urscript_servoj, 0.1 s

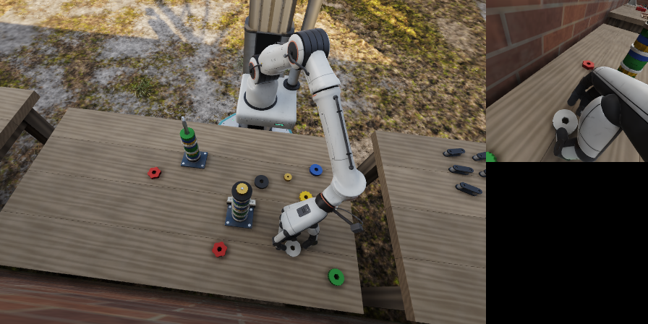R joints -26 38 84 -71 67 124, 768 170 25, 41 9 -91, 21 -98 0, 33, tips 22 28 161, 22 104 163, 9 61 105, -14 57 94, -30 56 85. Torso joints 357. Base. Camera 922 -24 853, -49 -2 -87, -11 99 4
servoj([-0.4559, 0.6661, 1.4707, -1.2328, 1.1682, 2.1600])
rq_move(193)
set_thumb([0.022, 0.028, 0.161])
set_index([0.022, 0.104, 0.163])
set_middle([0.009, 0.061, 0.105])
set_ring([-0.014, 0.057, 0.094])
set_little([-0.030, 0.056, 0.085])
set_torso([0.357])
set_base([0.000, 0.000, 0.0000])

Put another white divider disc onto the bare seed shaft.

servoj([-0.4551, 0.6723, 1.4770, -1.2358, 1.1552, 2.1771])
set_ring([-0.014, 0.057, 0.093])
set_little([-0.031, 0.056, 0.084])
